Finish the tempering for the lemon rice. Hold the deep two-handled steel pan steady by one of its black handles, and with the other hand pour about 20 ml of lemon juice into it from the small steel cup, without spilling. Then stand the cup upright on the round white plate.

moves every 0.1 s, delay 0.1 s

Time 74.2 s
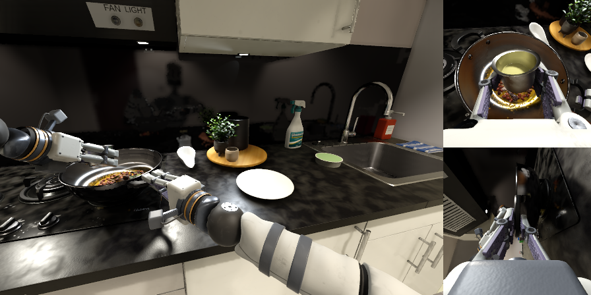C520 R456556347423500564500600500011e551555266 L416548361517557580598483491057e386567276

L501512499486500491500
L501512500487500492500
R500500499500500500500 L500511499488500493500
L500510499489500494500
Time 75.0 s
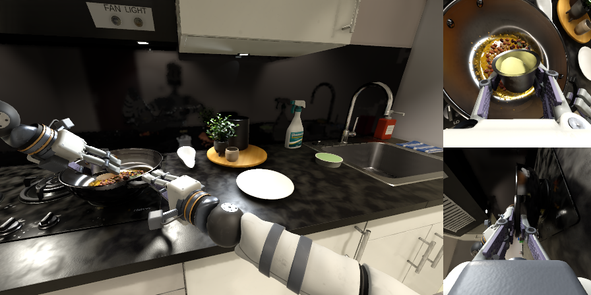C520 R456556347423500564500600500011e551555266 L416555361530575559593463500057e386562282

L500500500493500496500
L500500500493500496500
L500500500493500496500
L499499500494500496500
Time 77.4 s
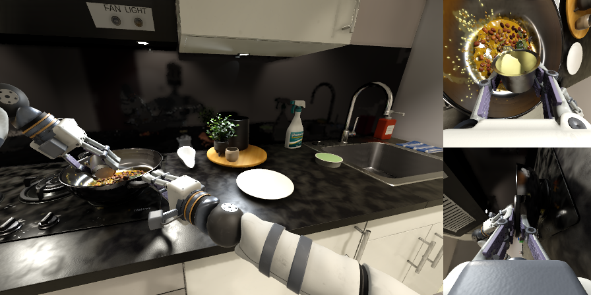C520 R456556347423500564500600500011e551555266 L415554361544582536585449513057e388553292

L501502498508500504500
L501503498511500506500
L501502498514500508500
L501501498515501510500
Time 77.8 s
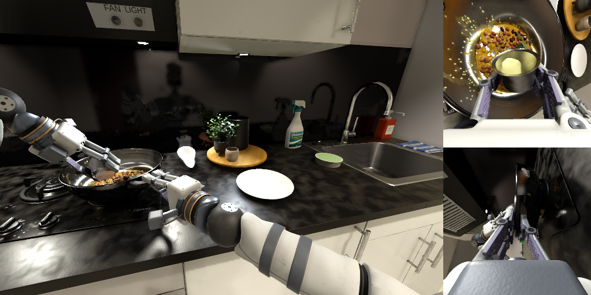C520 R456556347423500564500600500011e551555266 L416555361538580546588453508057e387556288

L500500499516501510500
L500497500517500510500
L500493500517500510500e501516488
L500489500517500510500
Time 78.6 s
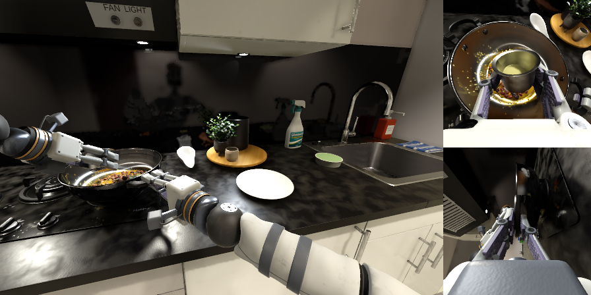C520 R456555347423500564500600500011e551555266 L415550360520562576597478492057e386566277

L499487502517500511500
L498487503516500510500
L498488503515500509500
L498490503513500508500
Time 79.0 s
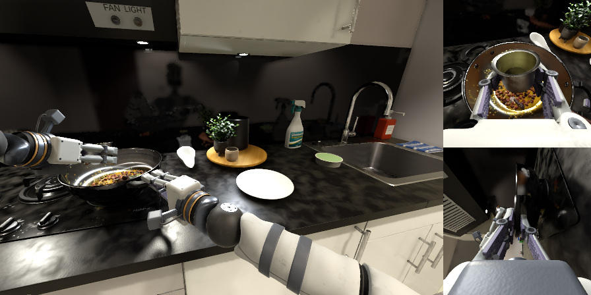C520 R456556347423500564500600500011e551555266 L415544361511543589599496489057e386570273

L499492503511500507500
L499494502508500504500e504509497
L499497501505501502500
hold
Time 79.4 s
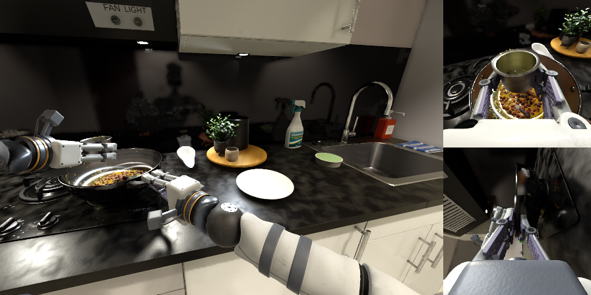C520 R456556347423500564500600500011e551555266 L414541362508532595599505489057e388574270

hold
hold
hold
hold
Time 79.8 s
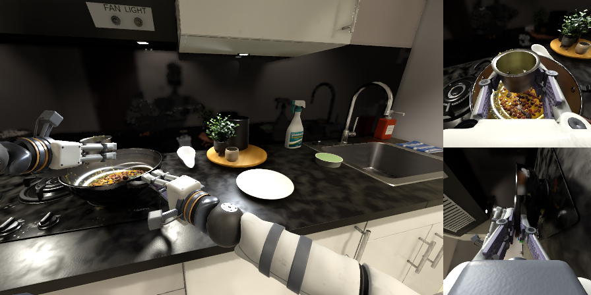C520 R456556347423500564500600500011e551555266 L414541363509530595599506489057e388575270

hold
L500499500500499501500
hold
hold
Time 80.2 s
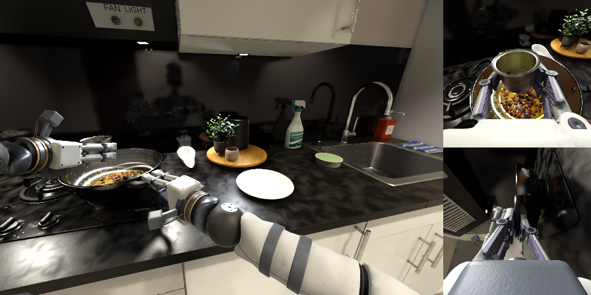C520 R456556347423500564500600500011e551555266 L414541363508531595599506489057e388575270

hold
hold
hold
hold
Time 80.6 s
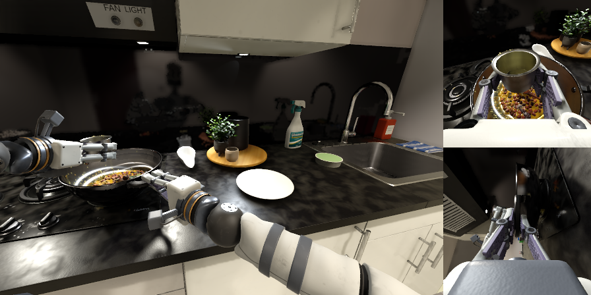C520 R456556347423500564500600500011e551555266 L414541363508531595599507490057e388575270

hold
hold
hold
hold
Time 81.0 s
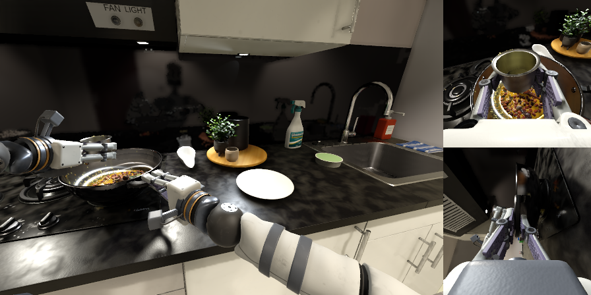C520 R456556347423500564500600500011e551555266 L414541363508531595599507490057e388575270

hold
hold
hold
hold
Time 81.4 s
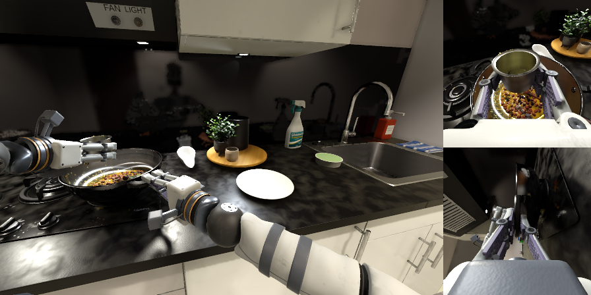C520 R456556347423500564500600500011e551555266 L414541363508531595599507490057e388575270

hold
hold
hold
hold
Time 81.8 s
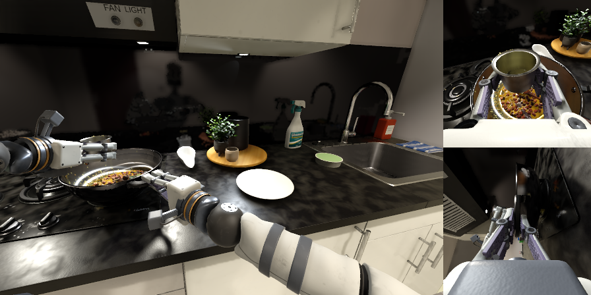C520 R456556347423500564500600500011e551555266 L414541363508531595599507490057e388575270

hold
hold
hold
hold
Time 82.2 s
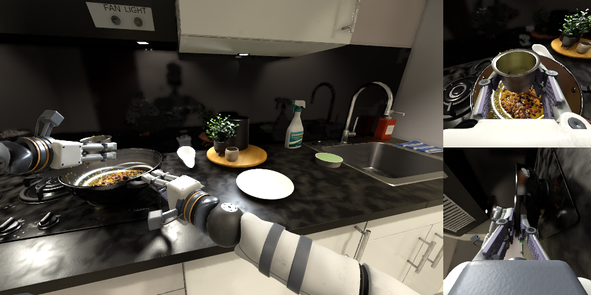C520 R456556347423500564500600500011e551555266 L414541363508531595599507490057e388575270

hold
hold
hold
hold
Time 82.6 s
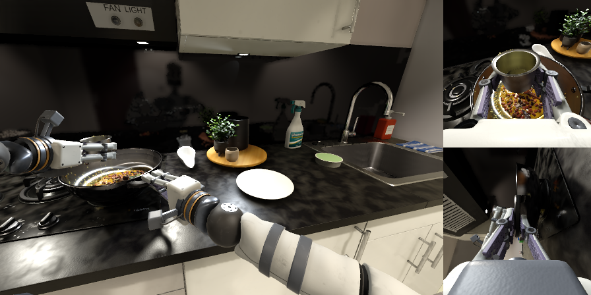C520 R456556347423500564500600500011e551555266 L414541363508531595599507490057e388575270

hold
hold
hold
hold
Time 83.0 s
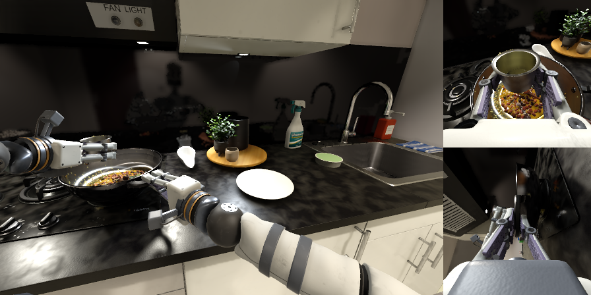C520 R456556347423500564500600500011e551555266 L414541363508531595599507490057e388575270

hold
hold
hold
hold
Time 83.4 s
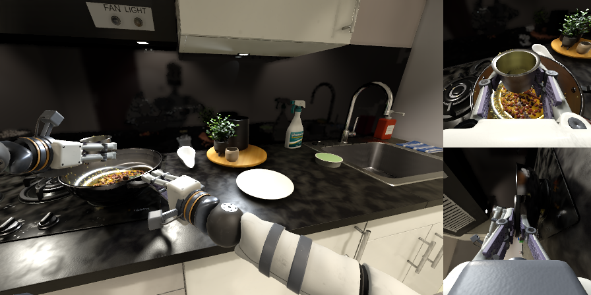C520 R456556347423500564500600500011e551555266 L414541363508531595599507490057e388575270

hold
hold
hold
hold
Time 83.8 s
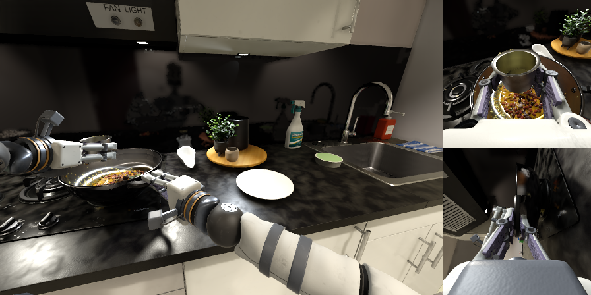C520 R456556347423500564500600500011e551555266 L414541363508531595599507490057e388575270

hold
hold
hold
hold
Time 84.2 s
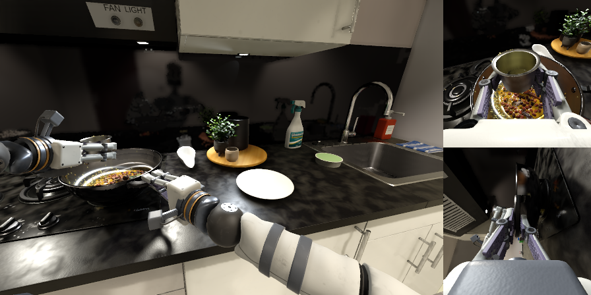C520 R456556347423500564500600500011e551555266 L414541363508531595599507490057e388575270

hold
hold
hold
hold
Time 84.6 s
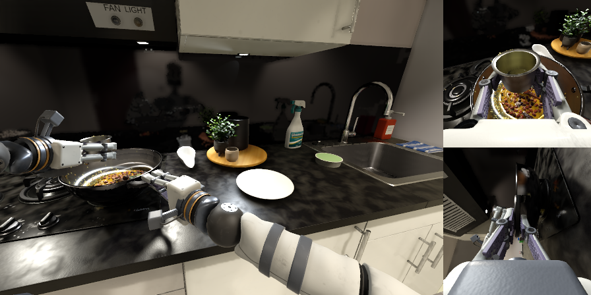C520 R456556347423500564500600500011e551555266 L414541363508531595599507490057e388575270

hold
hold
hold
hold
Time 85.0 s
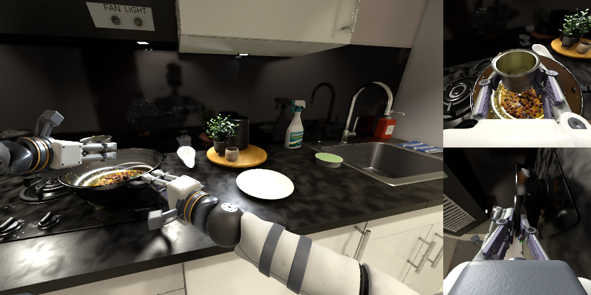C520 R456556347423500564500600500011e551555266 L414541363508531595599507490057e388575270

hold
hold
hold
hold
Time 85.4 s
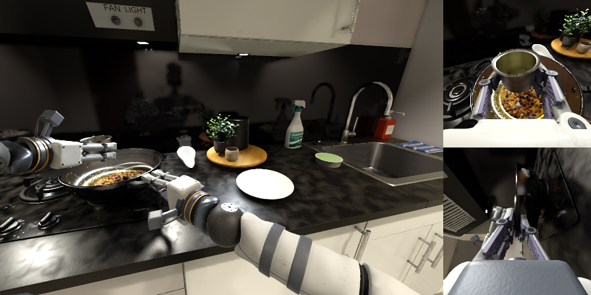C520 R456556347423500564500600500011e551555266 L414541363508531595599507490057e388575270

hold
hold
hold
hold
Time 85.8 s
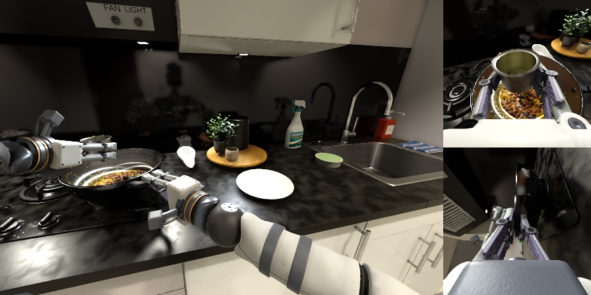C520 R456556347423500564500600500011e551555266 L414541363508531595599507490057e388575270

hold
hold
hold
hold
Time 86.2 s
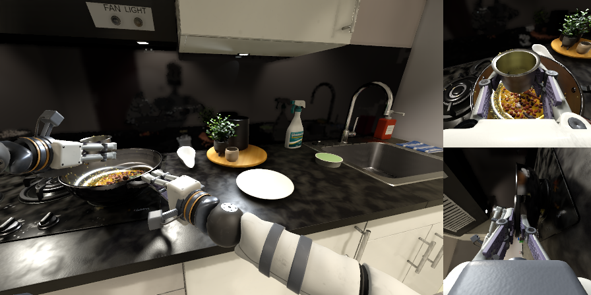C520 R456556347423500564500600500011e551555266 L414541363508531595599507490057e388575270

hold
hold
hold
hold
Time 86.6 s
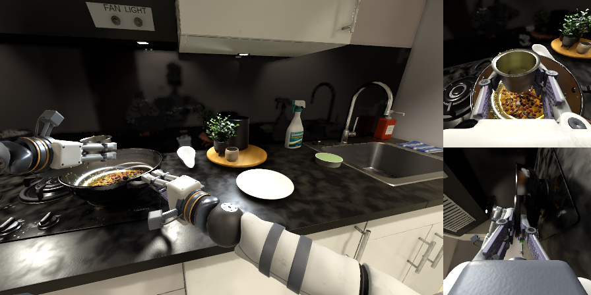C520 R456556347423500564500600500011e551555266 L414541363508531595599507490057e388575270

hold
hold
hold
hold
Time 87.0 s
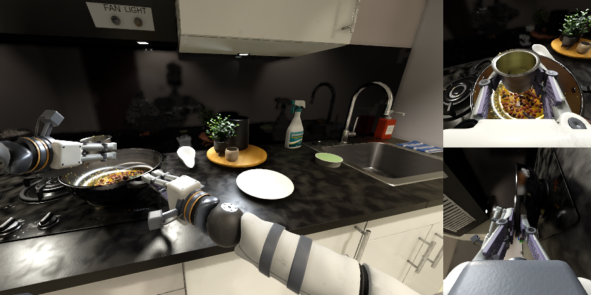C520 R456556347423500564500600500011e551555266 L414541363508531595599507490057e388575270

hold
hold
hold
hold
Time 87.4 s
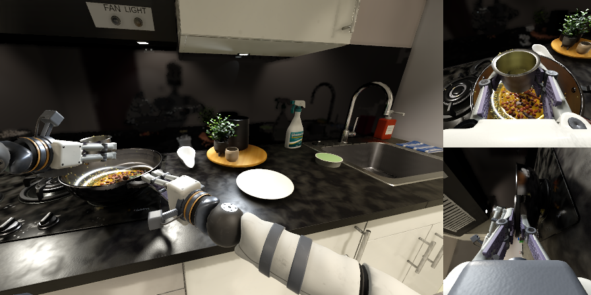C520 R456556347423500564500600500011e551555266 L414541363508531595599507490057e388575270

hold
hold
hold
hold
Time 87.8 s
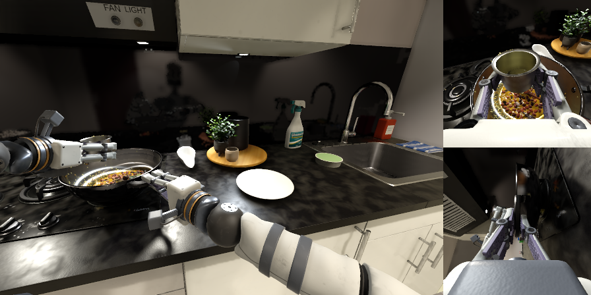C520 R456556347423500564500600500011e551555266 L414541363508531595599507490057e388575270

hold
hold
hold
hold
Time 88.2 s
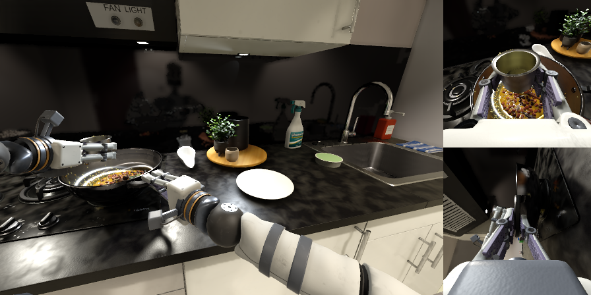C520 R456556347423500564500600500011e551555266 L414541363508531595599507490057e388575270

hold
hold
hold
hold
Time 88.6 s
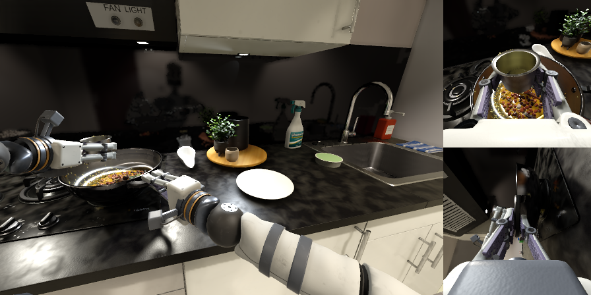C520 R456556347423500564500600500011e551555266 L414541363508531595599507490057e388575270

hold
hold
hold
hold
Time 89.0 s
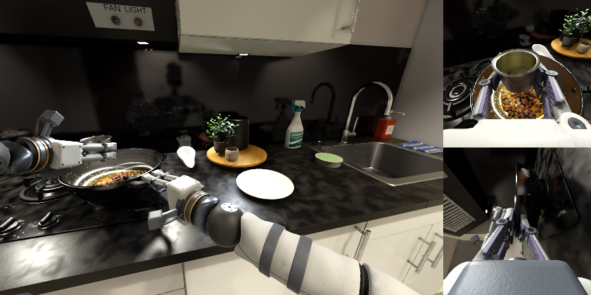C520 R456556347423500564500600500011e551555266 L414541363508531595599507490057e388575270

hold
hold
hold
hold
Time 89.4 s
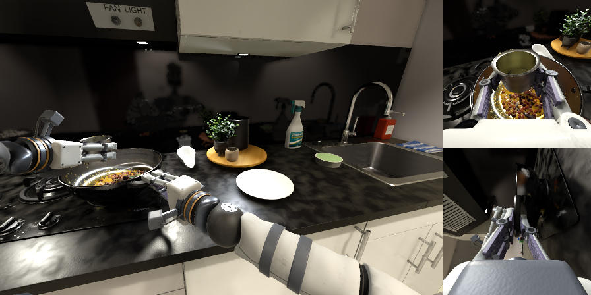C520 R456556347423500564500600500011e551555266 L414541363508531595599507490057e388575270

hold
hold
hold
hold
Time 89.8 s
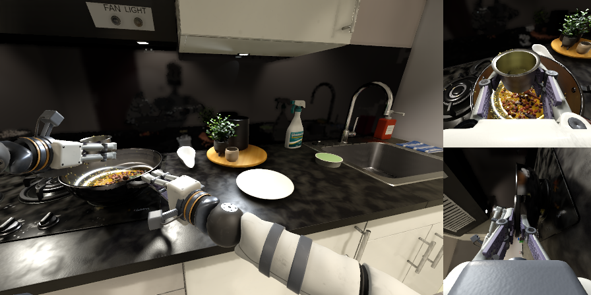C520 R456556347423500564500600500011e551555266 L414541363508531595599507490057e388575270

hold
hold
hold
hold
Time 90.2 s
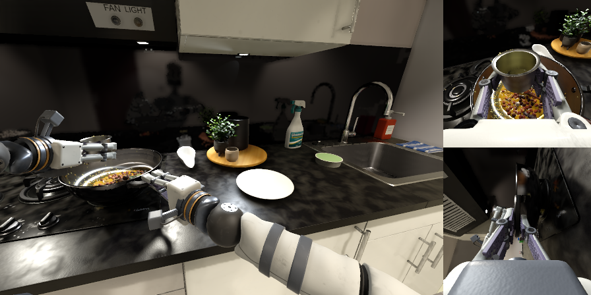C520 R456556347423500564500600500011e551555266 L414541363508531595599507490057e388575270

hold
hold
hold
hold
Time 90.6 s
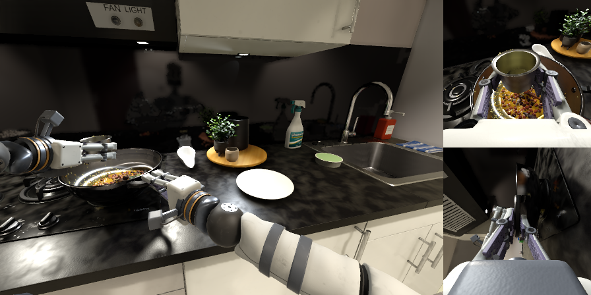C520 R456556347423500564500600500011e551555266 L414541363508531595599507490057e388575270

hold
hold
hold
hold
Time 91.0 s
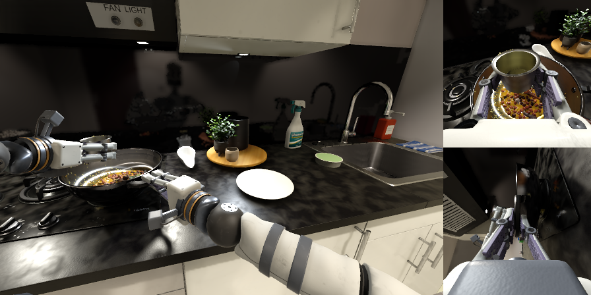C520 R456556347423500564500600500011e551555266 L414541363508531595599507490057e388575270

hold
hold
hold
hold
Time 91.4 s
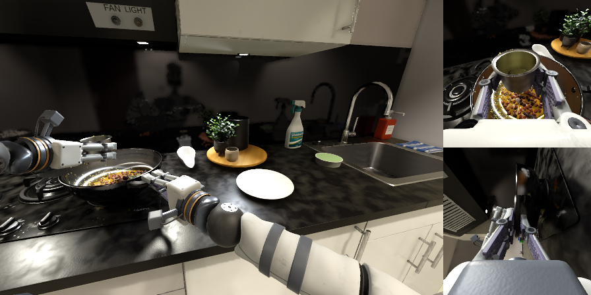C520 R456556347423500564500600500011e551555266 L414541363508531595599507490057e388575270

hold
hold
hold
hold
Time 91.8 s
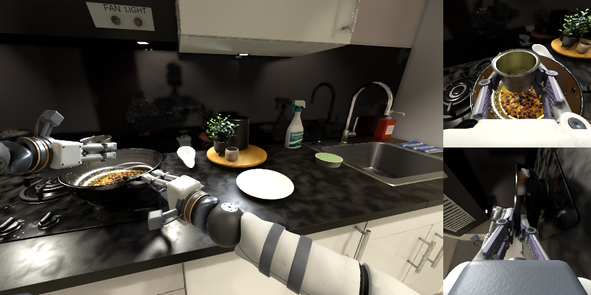C520 R456556347423500564500600500011e551555266 L414541363508531595599507490057e388575270

hold
hold
hold
hold
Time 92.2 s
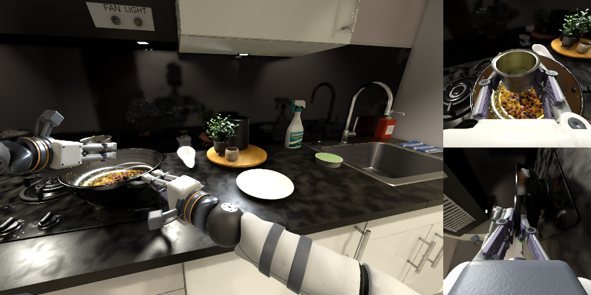C520 R456556347423500564500600500011e551555266 L414541363508531595599507490057e388575270

hold
hold
hold
hold
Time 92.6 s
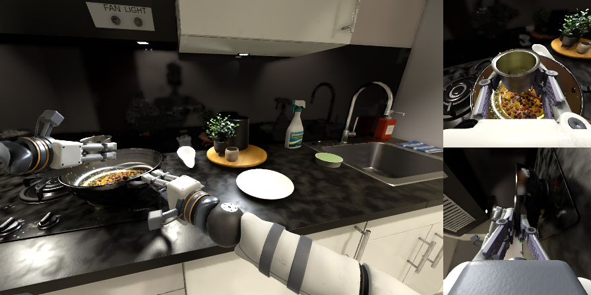C520 R456556347423500564500600500011e551555266 L414541363508531595599507490057e388575270

hold
hold
hold
hold
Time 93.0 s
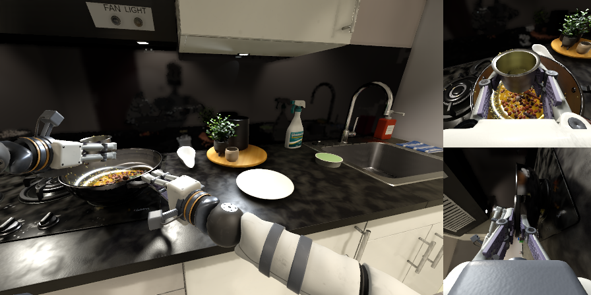C520 R456556347423500564500600500011e551555266 L414541363508531595599507490057e388575270

hold
hold
hold
hold
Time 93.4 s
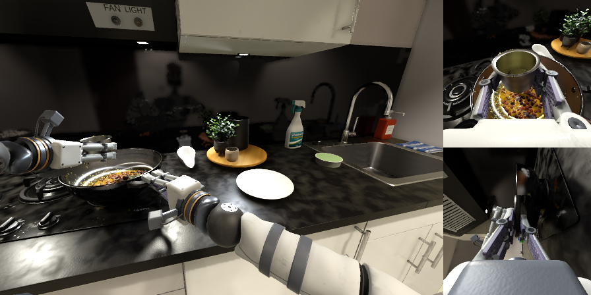C520 R456556347423500564500600500011e551555266 L414541363508531595599507490057e388575270

hold
hold
hold
hold
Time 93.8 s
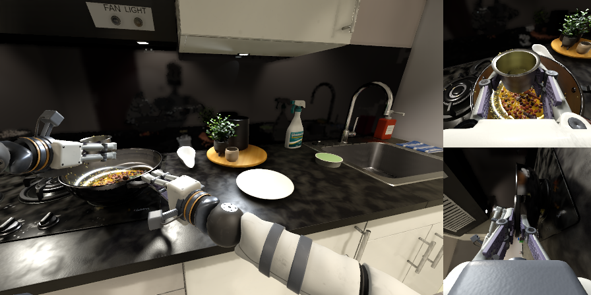C520 R456556347423500564500600500011e551555266 L414541363508531595599507490057e388575270

hold
hold
hold
hold
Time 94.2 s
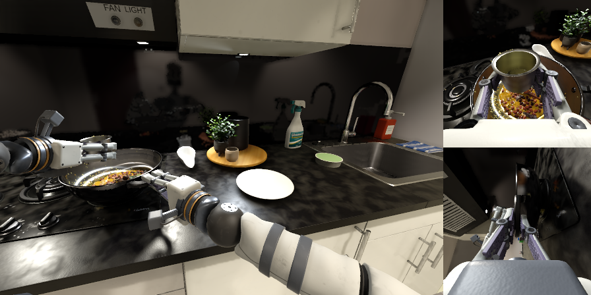C520 R456556347423500564500600500011e551555266 L414541363508531595599507490057e388575270

hold
hold
hold
hold
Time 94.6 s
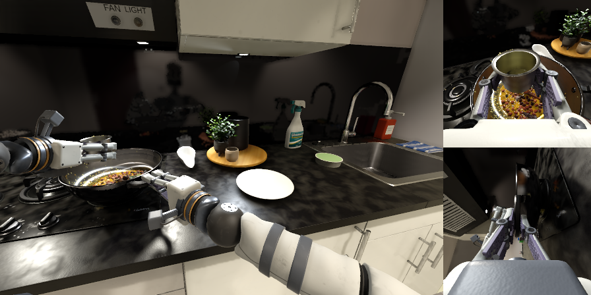C520 R456556347423500564500600500011e551555266 L414541363508531595599507490057e388575270

hold
hold
hold
hold
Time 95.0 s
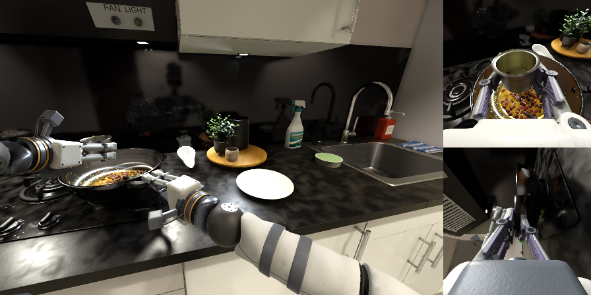C520 R456556347423500564500600500011e551555266 L414541363508531595599507490057e388575270

hold
hold
hold
hold
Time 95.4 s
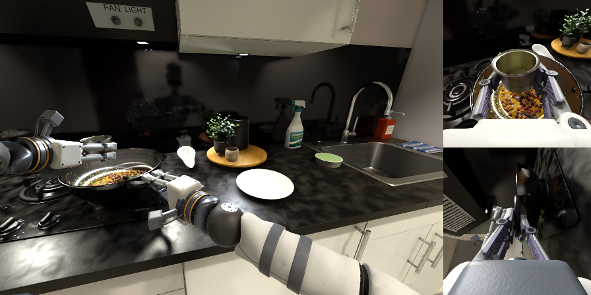C520 R456556347423500564500600500011e551555266 L414541363508531595599507490057e388575270

hold
hold
hold
hold
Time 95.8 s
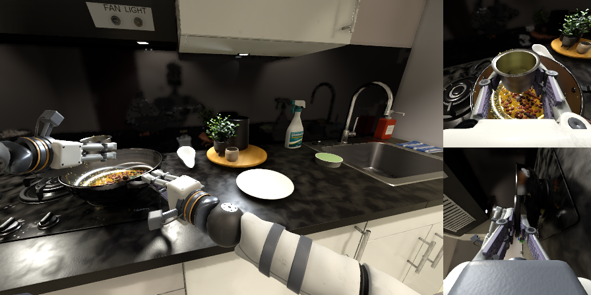C520 R456556347423500564500600500011e551555266 L414541363508531595599507490057e388575270

hold
hold
hold
hold
